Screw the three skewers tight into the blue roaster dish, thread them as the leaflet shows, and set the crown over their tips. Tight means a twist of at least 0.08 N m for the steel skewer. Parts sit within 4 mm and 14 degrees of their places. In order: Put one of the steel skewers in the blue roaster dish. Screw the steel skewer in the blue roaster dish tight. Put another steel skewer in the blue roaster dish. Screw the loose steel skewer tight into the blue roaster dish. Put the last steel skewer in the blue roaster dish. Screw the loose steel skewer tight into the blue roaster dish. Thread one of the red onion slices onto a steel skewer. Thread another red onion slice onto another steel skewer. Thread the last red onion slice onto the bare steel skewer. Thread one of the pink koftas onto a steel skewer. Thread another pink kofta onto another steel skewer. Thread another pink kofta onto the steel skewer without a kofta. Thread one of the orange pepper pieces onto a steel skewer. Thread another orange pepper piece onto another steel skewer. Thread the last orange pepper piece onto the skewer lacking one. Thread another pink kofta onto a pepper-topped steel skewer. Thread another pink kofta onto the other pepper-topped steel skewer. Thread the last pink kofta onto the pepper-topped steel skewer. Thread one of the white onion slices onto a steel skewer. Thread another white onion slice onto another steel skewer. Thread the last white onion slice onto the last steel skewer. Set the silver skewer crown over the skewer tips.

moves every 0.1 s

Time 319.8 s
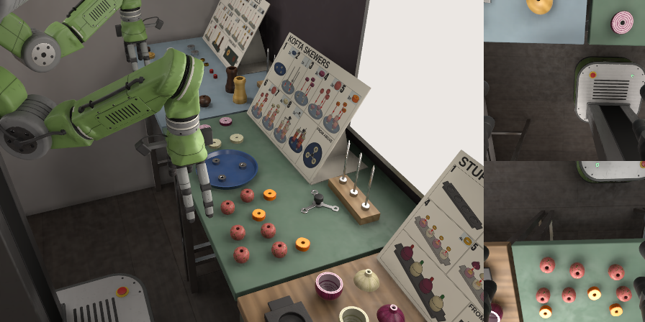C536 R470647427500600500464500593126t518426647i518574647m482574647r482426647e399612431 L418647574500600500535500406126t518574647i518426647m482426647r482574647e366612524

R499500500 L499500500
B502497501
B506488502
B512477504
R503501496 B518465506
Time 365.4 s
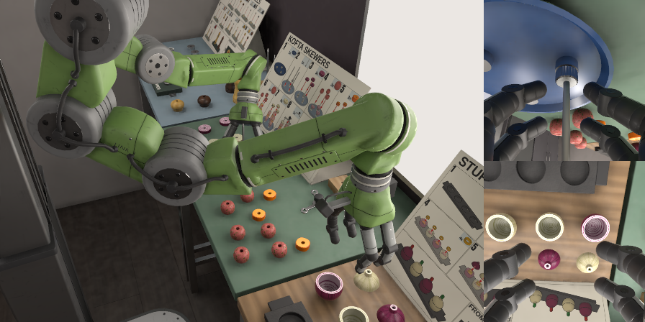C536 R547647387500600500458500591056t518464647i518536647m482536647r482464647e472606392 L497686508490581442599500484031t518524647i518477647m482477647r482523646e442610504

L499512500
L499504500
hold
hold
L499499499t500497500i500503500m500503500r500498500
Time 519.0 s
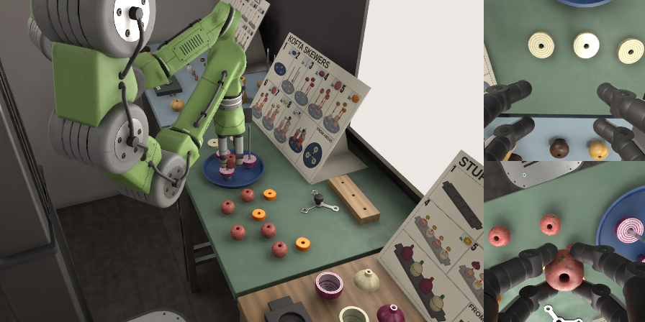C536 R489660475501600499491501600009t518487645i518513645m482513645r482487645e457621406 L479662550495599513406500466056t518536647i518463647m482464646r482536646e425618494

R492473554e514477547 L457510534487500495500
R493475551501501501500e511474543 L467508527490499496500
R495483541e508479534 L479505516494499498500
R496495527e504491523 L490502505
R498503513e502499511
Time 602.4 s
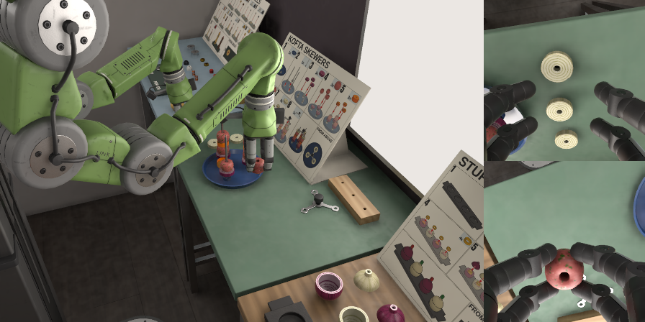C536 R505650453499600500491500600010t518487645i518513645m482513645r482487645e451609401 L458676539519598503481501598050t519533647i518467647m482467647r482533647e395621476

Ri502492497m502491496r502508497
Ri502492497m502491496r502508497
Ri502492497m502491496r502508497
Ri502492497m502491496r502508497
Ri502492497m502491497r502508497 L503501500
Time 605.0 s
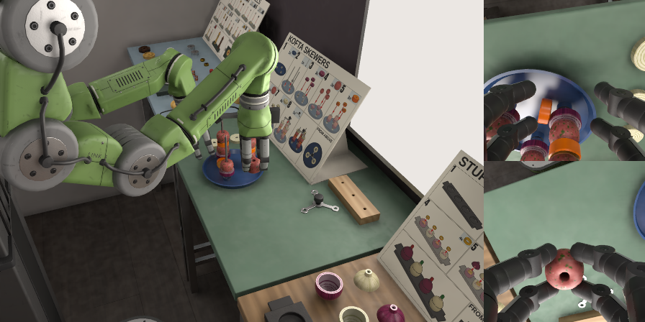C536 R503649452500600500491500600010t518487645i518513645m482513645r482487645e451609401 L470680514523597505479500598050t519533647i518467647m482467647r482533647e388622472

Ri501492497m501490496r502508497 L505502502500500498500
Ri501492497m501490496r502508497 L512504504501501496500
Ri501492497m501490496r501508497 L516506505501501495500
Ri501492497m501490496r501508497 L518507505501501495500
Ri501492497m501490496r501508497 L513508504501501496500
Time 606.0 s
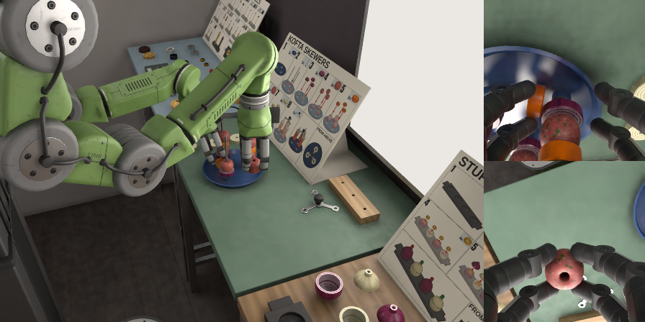C536 R503649452500600500491500600010t518487645i518513645m482513645r482487645e451609401 L479687517530595506481500598050t519533647i518467647m482467647r482533647e393624475

Ri501492497m501490496r501508497
Ri501492497m501490496r501508497
Ri501492497m501490496r501508497
Ri501492497m501490496r501508497
Ri501492497m501490496r501508497
Ri501492497m501490496r501508497 L497499499
Ri501492497m501490496r501508497 L494500499m500499500
Ri501492497m501490496r501508497 L492500499
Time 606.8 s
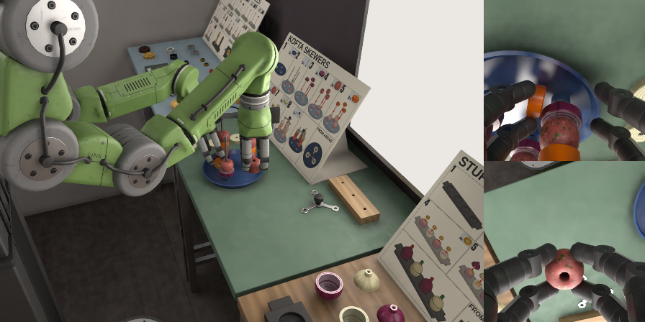C536 R503649452500600500491500600010t518487645i518513645m482513645r482487645e451609401 L478687517530595506481500598050t519533647i518467647m482467647r482533647e392624474

Ri501492497m501490496r501508497 L492499499
Ri501492497m501490496r501508497 L492499499
Ri501492497m501490496r501508497 L492500500
Ri501492497m501490496r501508497 L492500500m500501500
Ri501492497m501490496r501508497 L492499500
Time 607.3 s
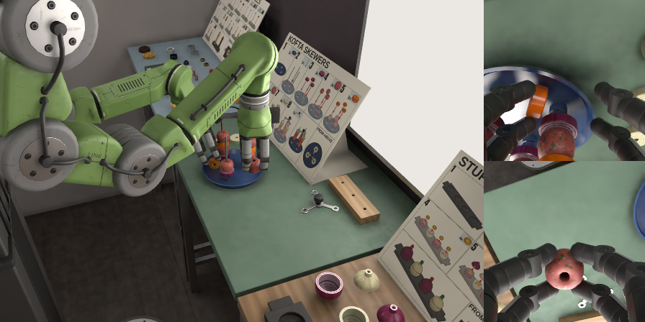C536 R503649452500600500491500600010t518487645i518513645m482513645r482487645e451609401 L473687517530595506481500598050t519533647i518467647m482467647r482533647e389624473

Ri501492497m501490496r501508497 L494499499
Ri501492497m501490496r501508497
Ri501492497m501490496r501508497
Ri501492497m501490496r501508497
Ri501492497m501490496r501508497 Lt500498500i500501500m500501500r500499500
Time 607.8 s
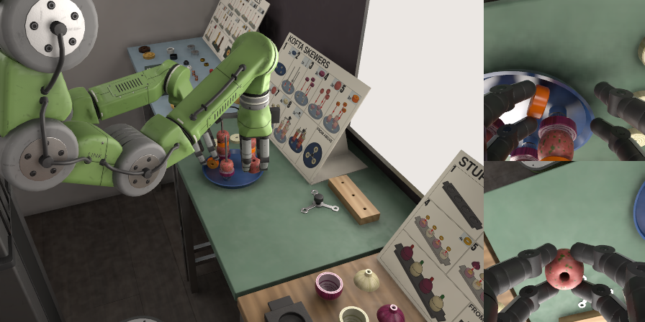C536 R503649452500600500491500600010t518487645i518513645m482513645r482487645e451609401 L472687516530595506481500598050t519533647i518467647m482467647r482533647e388624472

Ri501492497m501490496r501508497 L498497500t500493500i500507500m500507500r500493500
Ri501492497m501490496r501508497 L497494500t500488500i500512500m500512500r500488500
Ri501492497m501490496r501508497 L495493499500503501500t500491500i500509500m500508500r500491500
Ri501492497m501490496r501508497 L493494498500506503500t500495499i500506499m500506499r500494499
Ri501492497m501490496r501508497 L493495497500509505500t500497500i500502500m500502500r500498500
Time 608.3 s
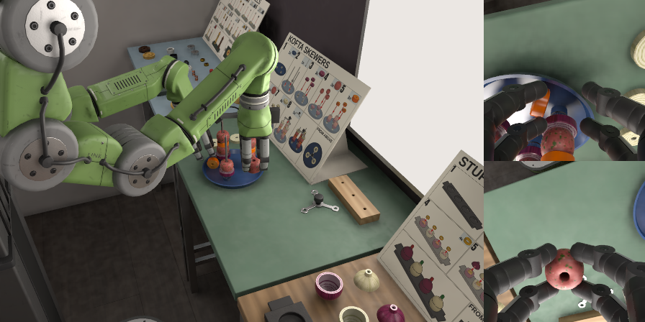C536 R503649452500600500491500600010t518487645i518513645m482513645r482487645e451609401 L470685516528596504487500599029t519522646i518477646m482477646r482523646e388623472

Ri501492497m501490496r501508497 L493497496500511507500t500498499i500503499m500503499r500497499
Ri501492497m501490496r501508497 L495498494500511507500t500495498i500507498m500507498r500493498
Ri501492497m501490496r501508497 L497499492500510507500t500499500i500502500m500502500r500498500
Ri501492497m501490496r501508497 L499499491500510506500t500498500i500502500m500502500r500497500
Ri501492497m501490496r501508497 L500499491500509505500t500503501i500497501m500497501r500502501
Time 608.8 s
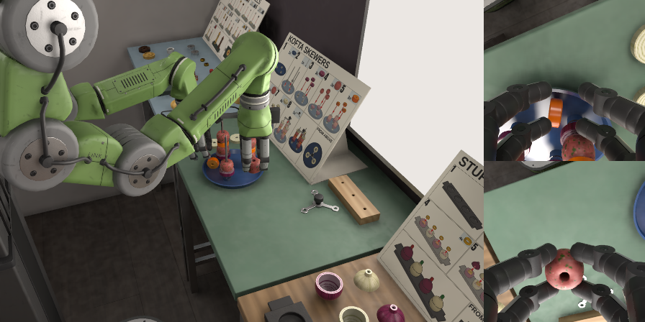C536 R503649452500600500491500600010t518487645i518513645m482513645r482487645e451609401 L468684513518598500504499600022t519519646i518481646m482481646r482519646e391622474

Ri501492497m501490496r501508497 L499500493499506504500t500501501i500499501m500499501
Ri501492497m501490496r501508497
Ri501492497m501490496r501508497
Ri501492497m501490496r501508497
Ri501492497m501490496r501508497
Ri501492497m501490496r501508497 L501502499
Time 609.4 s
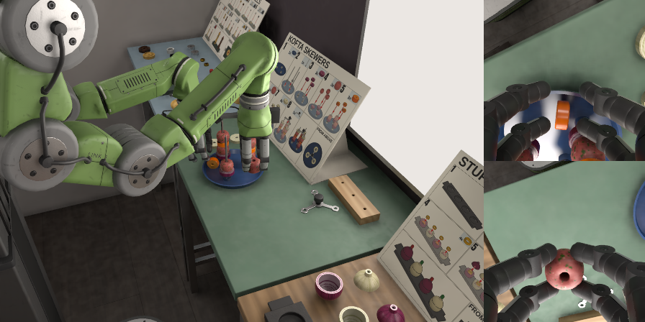C536 R503649452500600500491500600010t518487645i518513645m482513645r482487645e451609401 L468684512514599498510500600024t519520647i518480647m482480647r482520646e392622475

Ri501492497m501490496r501508497 L502506498
Ri501492497m501490496r501508497 L503508498
Ri501492497m501490496r501508497 L502508498501501500500
Ri501492497m501490496r501508497 L502508499
Ri501492497m501490496r501508497 L501508499
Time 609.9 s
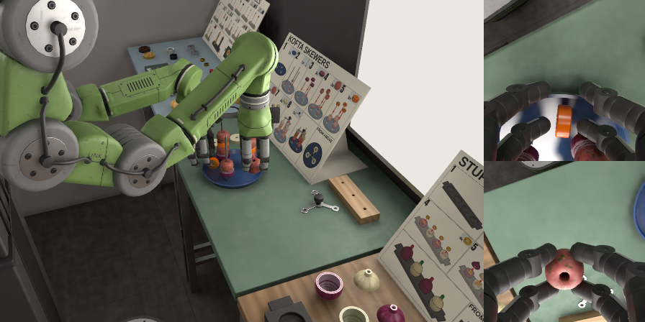C536 R503649452500600500491500600010t518487645i518513645m482513645r482487645e451609401 L470688511514599499510500599024t519520647i518480647m482480647r482520646e393623475

Ri501492497m501490496r501508497 L500505499
Ri501492497m501490496r501508497 L500502499
Ri501492497m501490496r501508497
Ri501492497m501490496r501508497
Ri501492497m501490496r501508497
Ri501492497m501490496r501508497
Ri501492497m501490496r501508497 Lt500495500i500504500m500504500r500497501
Ri501492497m501490496r501508497 L498499500499500501500t500494500i500505500m500505500r500496501
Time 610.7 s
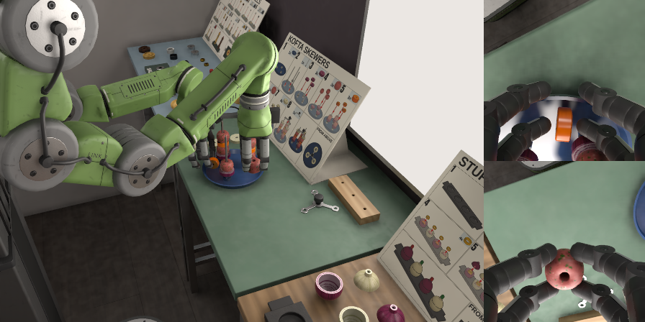C536 R503649452500600500491500600010t518487645i518513645m482513645r482487645e451609401 L470690511514599499511500599020t519518647i518481647m482481647r482519647e393623475

Ri501492497m501490496r501508497 Lt500494500i500505500m500505500
Ri501492497m501490496r501508497 Lt500494500i500505500m500505500r500494500
Ri501492497m501490496r501508497 Lt500494500i500505500m500505500r500494500
Ri501492497m501490496r501508497 Lt500494500i500505500m500505500r500494500
Ri501492497m501490496r501508497 Lt500494500i500505500m500501500r500498500
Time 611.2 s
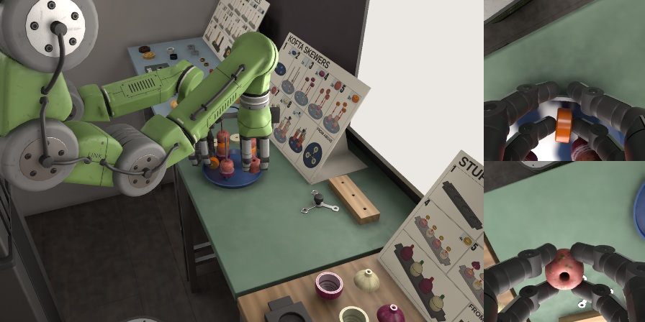C536 R503649452500600500491500600010t518487645i518513645m482513645r482487645e451609401 L470690511513599498510500599004t519508647i518489647m482486647r482513648e394623476

Ri501492497m501490496r501508497 Lt500495500i500505500r500499499
Ri501492497m501490496r501508497 Li500505500
Ri501492497m501490496r501508497 Lt500499499i500501499m500503498r500496498
Ri501492497m501490496r501508497 Lt500496498i500506497m500509497r500491497
Ri501492497m501490496r501508497 Lt500492496i500511495m500513495r500486495
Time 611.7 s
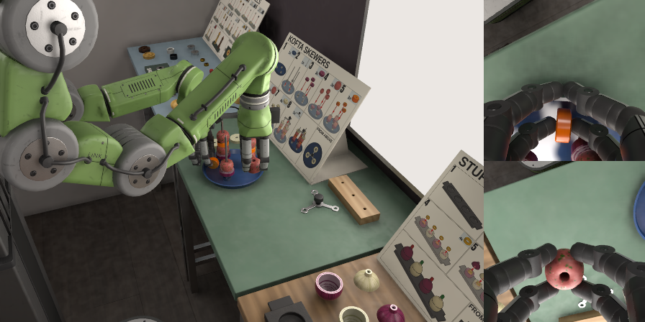C536 R503649452500600500491500600010t518487645i518513645m482513645r482487645e451609401 L470690511513599498510500599000t519505646i518492646m482486647r482513647e394623476

Ri501492497m501490496r501508497 Lt500491496i500512494m500515494r500485494
Ri501492497m501490496r501508497 Lt500497499i500504499m500507498r500493498
Ri501492497m501490496r501508497 L498497500
Ri501492497m501490496r501508497 L494490501t500498499i500503499
Ri501492497m501490496r501508497 L490483502
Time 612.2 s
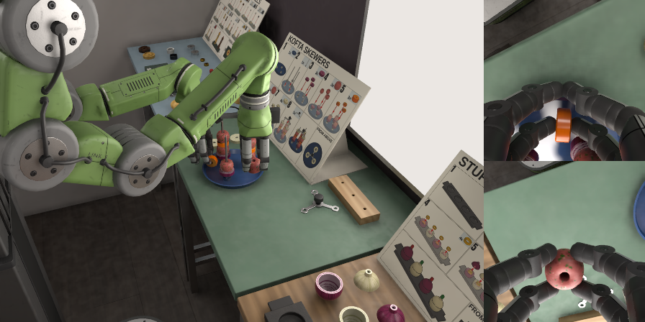C536 R503649452500600500491500600010t518487645i518513645m482513645r482487645e451609401 L469688511513599498511501599000t519505647i518492647m482486647r482513647e393623475

Ri501492497m501490496r501508497 L487481506500499501500i500504498
Ri501492497m501490496r501508497 L485483513501498502500
Ri501492497m501490496r501508497 L482486525501496505500
Ri501492497m501490496r501508497 L479490535503495507500i500503498
Ri501492497m501490496r501508497 L481495542511496505500t500498498
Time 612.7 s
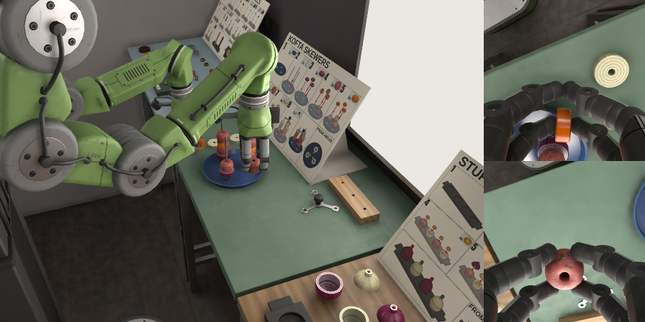C536 R503649452500600500491500600010t518487645i518513645m482513645r482487645e451609401 L460680521508600501506499600000t519505646i518492646m482487647r482513647e393621475

Ri501492497m501490496r501508497 L484500544519497504500
Ri501492497m501490496r501508497 L486503545523498502500
Ri501492497m501490496r501508497 L488505546525499502500
Ri501492497m501490496r501508497 L489506546526499501500
Ri501492497m501490496r501508498 L490507543524500501500
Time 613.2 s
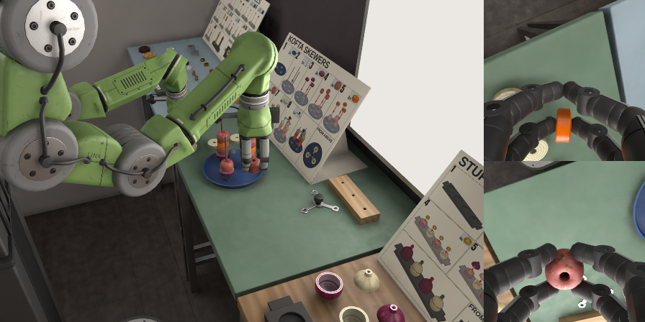C536 R503649452500600500491500600010t518487645i518513645m482513645r482487645e451609401 L453682549503591542503458591000t519505646i518492646m482487647r482513647e392623474

Ri501492497m501490496r501508498 L492508534520500501500
Ri501492497m501490496r501508497 L495509523515500500500
Ri501492497m501490496r501508497 L497511512
Ri501492497m501490496r501508497 L498512504
Ri501492497m501490496r501508497 L499513501502500500500
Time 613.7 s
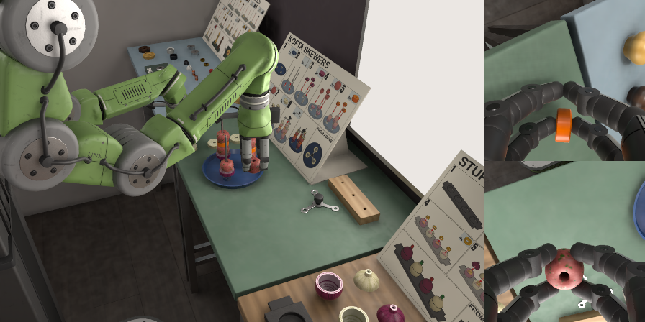C536 R503649453500600500491500600010t518487645i518513645m482513645r482487646e451609401 L450688558502583556503444583000t519505646i518492646m482487647r482513647e391625473

Ri501492497m501490496r501508497 L500511500
Ri501492497m501490496r501508497 L500506499
Ri501492497m501490496r501508497
Ri501492497m501490496r501508497
Ri501492497m501490496r501508497
Ri501492497m501490496r501508497
Ri501492497m501490496r501508497
Ri501492497m501490496r501508497 L500500499t500501500i500501500m500505498r500495498
Ri501492497m501490496r501508497 L500501499t500509501i500493501m500498499r500502499
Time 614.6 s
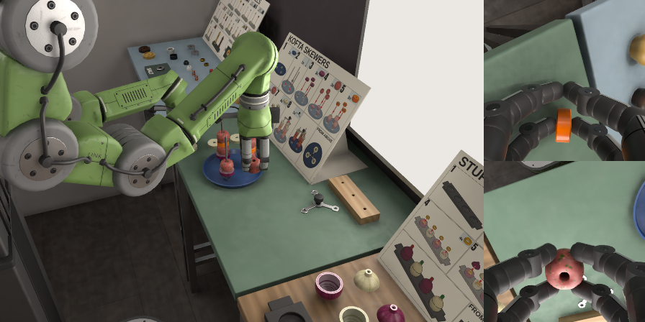C536 R503649452500600500491500600010t518487645i518513645m482513645r482487646e451609401 L451691558502582557503443582000t519505646i518492646m482487647r482513647e391625473

Ri501492497m501490496r501508497 Lt500516501i500486501m500492499r500508499
Ri501492497m501490496r501508497 Lt500516501i500485501m500491500r500510500
Ri501492497m501490496r501508497 Li500490500m500492500r500509500
Ri501492497m501490496r501508497 Lt500504500m500496500r500505500
Ri501492497m501490496r501508497
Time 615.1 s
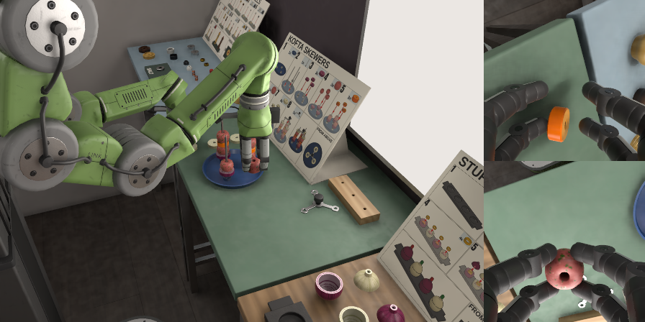C536 R503649453500600500491500600010t518487645i518513645m482513645r482487646e451609401 L451691558502582557503443582029t519523647i518478647m482478647r482523647e391625473

Ri501492497m501490496r501508497
Ri501492497m501490496r501508497 L499497497
Ri501492497m501490496r501508497 L499494493
Ri501492497m501490496r501508497 L499492490
Ri501492497m501490496r501508497 L499491489
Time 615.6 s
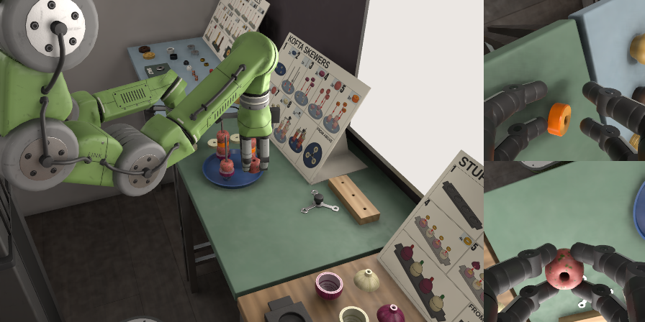C536 R503649453500600500491500600010t518487645i518513645m482513645r482487646e451609401 L451689556502582557503443582030t519523647i518477646m482477646r482523647e390625472

Ri501492497m501490496r501508497 L499491490
Ri501492497m501490496r501508497 L498491491499500500500
Ri501492497m501490496r501508497 L501487494495499500500
Ri501492497m501490496r501508497 L503484496489498500500
Ri501492497m501490496r501508497 L506487502482496500500
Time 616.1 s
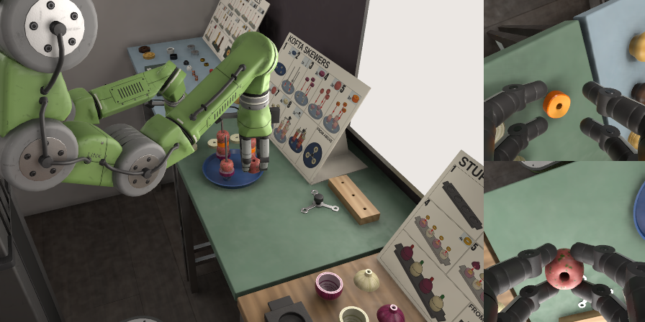C536 R503649452500600500491500600010t518487645i518513645m482513645r482487646e451609401 L451683552502586551502449586030t519523647i518477646m482477646r482523647e390624472

Ri501492498m501490496r501508497 L508494508476494501500
Ri501492498m501490496r501508497 L510497512473494500500
Ri501492497m501490496r501508497 L510498512472494499500
Ri501492497m501490496r501508497 L507497510477495499500
Ri501492497m501490496r501508497 L505497507483497499500
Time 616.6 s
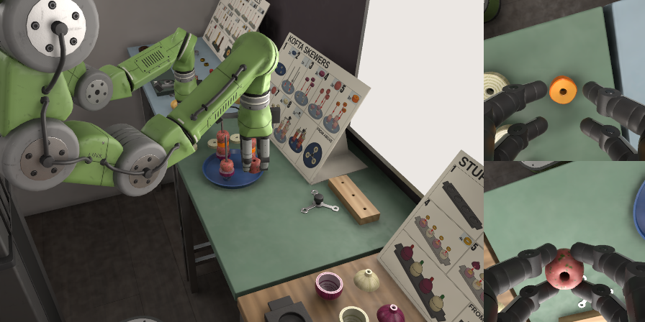C536 R503649453500600500491500600010t518487645i518513645m482513645r482487646e451609401 L456682556499600509492491599030t519523647i518477646m482477646r482523647e407620491

Ri501492497m501490496r501508497 L502497503490498499500
Ri501492497m501490496r501508497 L500498500
Ri501492497m501490496r501508497
Ri501492497m501490496r501508497
Ri501492497m501490496r501508497
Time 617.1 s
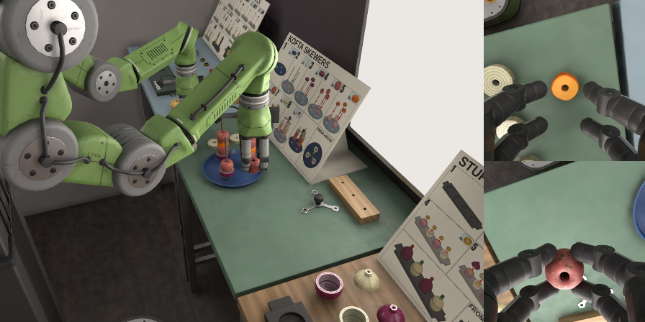C536 R503649452500600500491500600010t518487645i518513645m482513645r482487646e450609401 L456682557500600500491500600030t519523647i518477646m482477646r482523647e409618495

Ri501492497m501490496r501508497 L500507500
Ri501492497m501490496r501508497 L499517500
Ri501492497m501490496r501508497 L498522499
Ri501492497m501490496r501508497 L498521499
Ri501492497m501490496r501508497 L499518499
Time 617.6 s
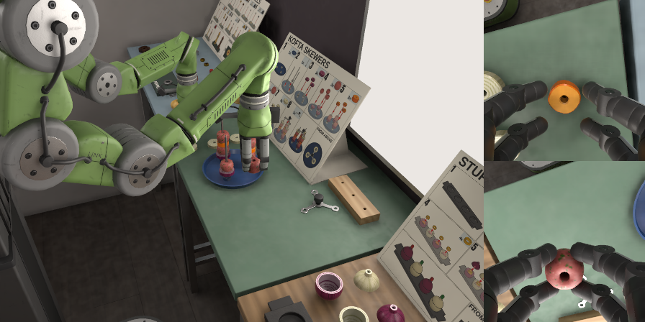C536 R503649453500600500491500600010t518487645i518513645m482513645r482487646e450609401 L456690557500600500491500600030t519523647i518477646m482477646r482523647e410620496

Ri501492497m501490496r501508497 L499515499
Ri501492497m501490496r501508497 L500508499
Ri501492497m501490496r501508497
Ri501492497m501490496r501508497 L499500498
Ri501492497m501490496r501508497
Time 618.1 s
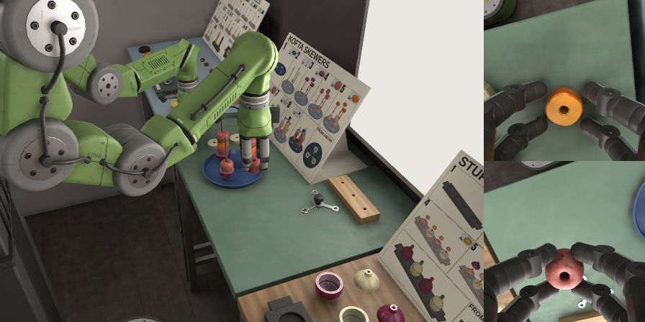C536 R503649453500600500491500600010t518487645i518513645m482513645r482487646e450609401 L456694557500600500491500600030t519523647i518477646m482477646r482523646e410620496

Ri501492497m501490496r501508497 Lt500499500r500499500
Ri501492497m501490496r501508497 Lt500493500i500506500m500506500r500494500
Ri501492497m501490496r501508497 Lt500488500i500511500m500511500r500489500
Ri501492497m501490496r501508497 Li500511500m500511500r500489500
Ri501492497m501490496r501508497 Lt500497499i500505499m500505499r500495499
Ri501492497m501490496r501508497 Lt500493497i500509496m500509496r500490496
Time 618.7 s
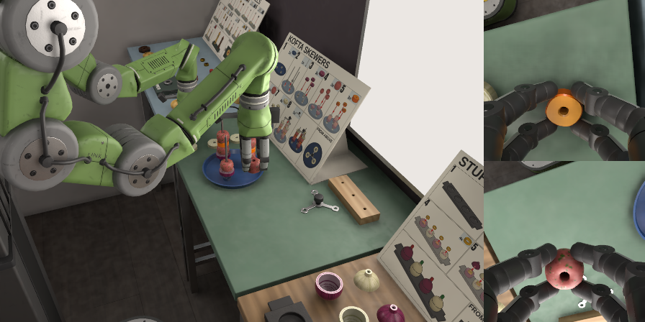C536 R503649453500600500491500600010t518487645i518513645m482513645r482487646e451609401 L456694557500600500491500600010t519513647i518487647m482486647r482513647e410620496

Ri501492497m501490496r501508497 Lt500491496i500512495m500512495r500488495
Ri501492497m501490496r501508497
Ri501492497m501490496r501508497
Ri501492497m501490496r501508497
Ri501492497m501490496r501508497
Ri501492497m501490496r501508497
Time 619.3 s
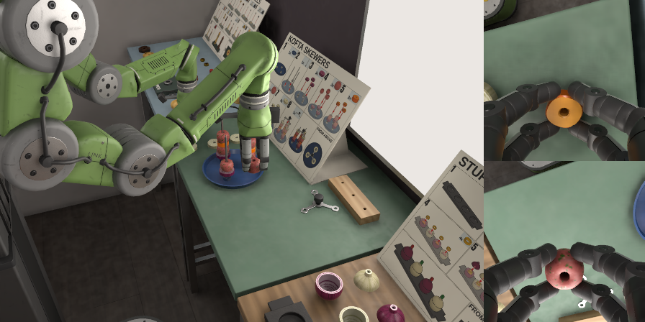C536 R503649453500600500491500600010t518487645i518513645m482513645r482487645e450609401 L456694557500600500491500600005t519510645i518489645m482489645r482511645e410620496

Ri501492496m501490496r501508496
Ri501492496m501490496r501508496
Ri501492497m501490496r501508497 L499499499
Ri501492497m501490496r501508497
Ri501492497m501490496r501508497
Ri501492497m501490496r501508497
Ri501492497m501490496r501508497
Ri501492497m501490496r501508497 L500495499
Ri501492497m501490496r501508497 L500482498
Ri501492497m501490496r501508497 L502468493500498500500
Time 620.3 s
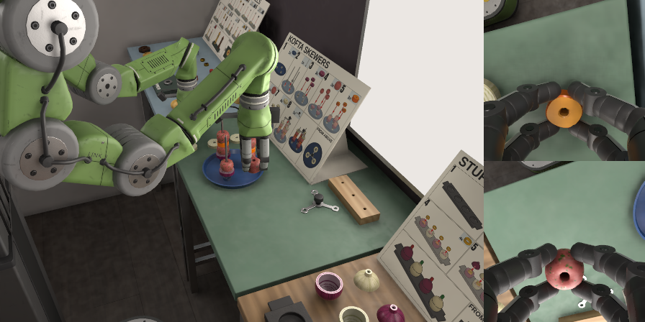C536 R503649453500600500491500600010t518487645i518513645m482513645r482487645e451609401 L456691557500600500491500600005t519510645i518489645m482489645r482511645e409620495

Ri501492497m501490496r501508497 L507458484500492500500
Ri501492497m501490496r501508497 L512454473500485501500
Ri501492497m501490496r501508497 L517453464499480501500
Ri501492497m501490496r501508497 L520454459499477500500
Ri501492497m501490496r501508497 L522455457499475500500
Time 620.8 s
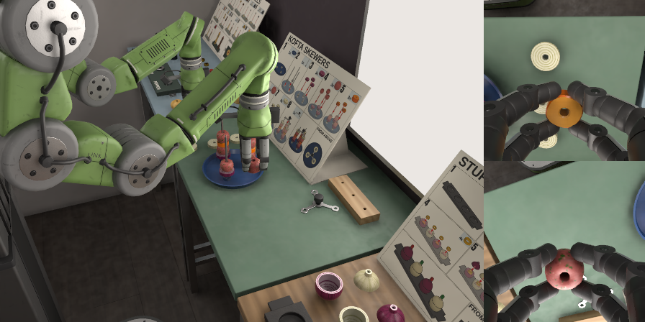C536 R503649453500600500491500600010t518487645i518513645m482513645r482487645e451609401 L462671545500600501468499595005t519510645i518489645m482489645r482511645e408618489

Ri501492497m501490496r501508497 L523458455499474501500
Ri501492497m501490496r501508497 L524463451499474501500
Ri501492497m501490496r501508497 L526471447499474500500e506486491
Ri501492497m501490496r501508497 L527481444499474500500e506485490
Ri501492497m501490496r501508497 L527490442499475500500e507488490
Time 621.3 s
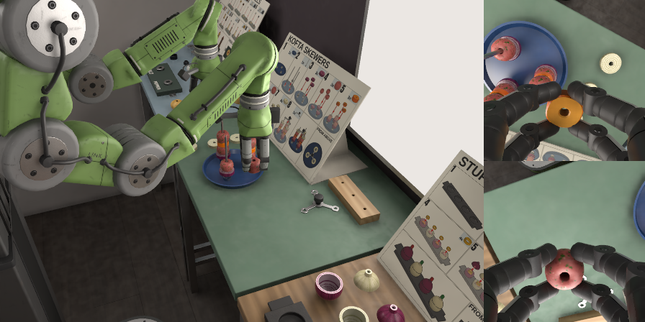C536 R503649453500600500491500600010t518487645i518513645m482513645r482487645e451609401 L476652517499600501426499567004t519510645i518489645m482489645r482511645e410612484

Ri501492497m501490496r501508497 L526497445499477500500e509495492
Ri501492497m501490496r501508497 L522502453499480500500e509499493
Ri501492497m501490496r501508497 L515508468499487499500
Ri501492497m501490496r501508497 L508510482499494499500t498495498i501509497m501510496r501489496
Ri501492497m501490496r501508497 L502507493
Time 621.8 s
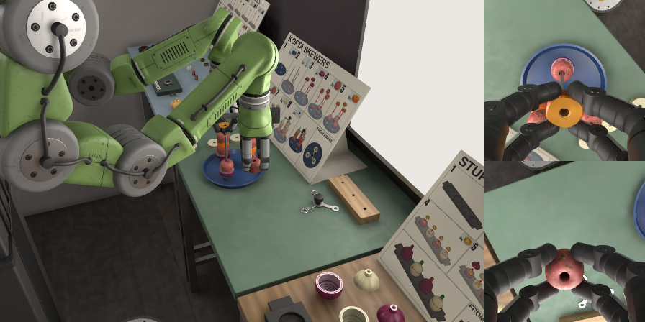C536 R503649452500600500491500600010t518487645i518513645m482513645r482487645e451609401 L486654497499600501410499543004t519510645i518490645m482488645r482511646e414612480

Ri501492497m501490496r501508497 L500501498t499494498i500509496
Ri501492497m501490496r501508497
Ri501492497m501490496r501508497
Ri501492497m501490496r501508497 L499501499
Ri501492497m501490496r501508497 L499506500500499500500
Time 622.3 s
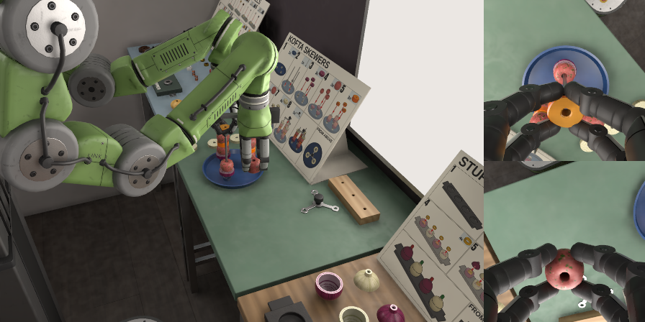C536 R503649452500600500491500600010t518487645i518513645m482513645r482487645e451609401 L486654496500600500410500543000t519507644i518492644m482489645r482512646e414612480

Ri501492497m501490496r501508497 L499511500
Ri501492497m501490496r501508497 L499513500499499499500
Ri501492497m501490496r501508497 L499515499
Ri501492497m501490496r501508497 L499521499
Ri501492497m501490496r501508497 L499528499
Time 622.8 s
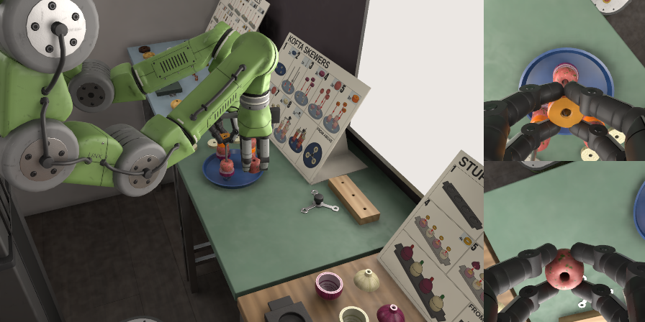C536 R503649452500600500491500600010t518487645i518513645m482513645r482487645e451609401 L486661497500600499409501541000t519506644i518492644m482490645r482512646e413616480

Ri501492497m501490496r501508497 L499532499
Ri501492497m501490496r501508497 L499531499
Ri501492497m501490496r501508497 L499525499
Ri501492497m501490496r501508497 L498517500
Ri501492497m501490496r501508497 L498508499
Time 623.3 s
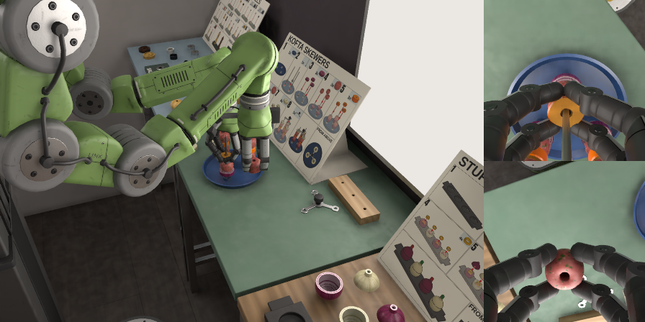C536 R503649452500600500491500600010t518487645i518513645m482513645r482487645e451609401 L486676497500600499409500541000t520507644i518492644m482489645r482512646e411620480

Ri501492497m501490496r501508497 L499502499
Ri501492497m501490496r501508497 L499500499
Ri501492497m501490496r501508497
Ri501492497m501490496r501508497
Ri501492497m501490496r501508497
Ri501492497m501490496r501508497 Lt499501499i500503498m500506497r500493496
Ri501492497m501490496r501508497 L499500499t499511501i500492501m500495500r500504499
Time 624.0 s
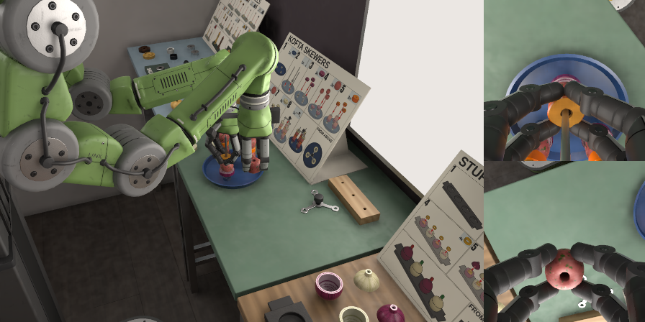C536 R503649452500600500491500600010t518487645i518513645m482513645r482487645e451609401 L486677497500600499409501541000t520507644i518492644m482489645r482512646e411621480

Ri501492497m501490496r501508497 Lt499520502i500482502m500485501r500514500
Ri501492497m501490496r501508497 Lt499521503i500480503m500482502r500516501
Ri501492497m501490496r501508497 Lt499518502i500485502m500485501r500516501
Ri501492497m501490496r501508497 Lt500507501m500492501r500508501
Ri501492497m501490496r501508497 Lt500501500m500497500r500503500
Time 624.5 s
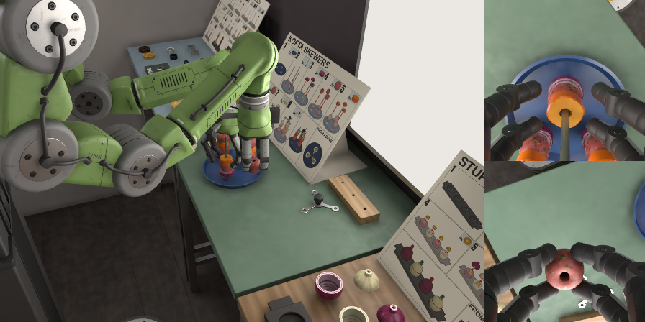C536 R503649452500600500491500600010t518487645i518513645m482513645r482487645e451609401 L486677496500600499409501541042t518531647i518472647m482472647r482529646e411621480

Ri501492497m501490496r501508497
Ri501492497m501490496r501508497 Lr500499500
Ri501492497m501490496r501508497
Ri501492497m501490496r501508497
Ri501492497m501490496r501508497
Ri501492497m501490496r501508497 L499490500
Ri501492497m501490496r501508497 L499477500
Ri501492497m501490496r501508497 L499462499
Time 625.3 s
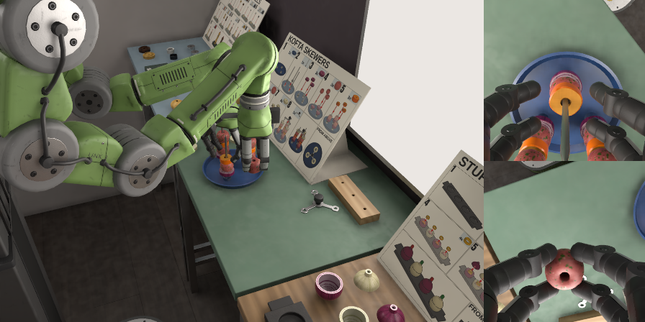C536 R503649452500600500491500600010t518487645i518513645m482513645r482487645e451609401 L486671497501600499409501541042t519529647i518471647m482471647r482529647e411620480

Ri501492497m501490496r501508497 L499453499
Ri501492497m501490496r501508497 L489453502500501501500
Ri501492497m501490496r501508497 L475460505500503501500
R495497509i501492497m501490496r501508497 L462478513500505501500
R489496522i501492497m501490496r501508498 L454498522501506501500
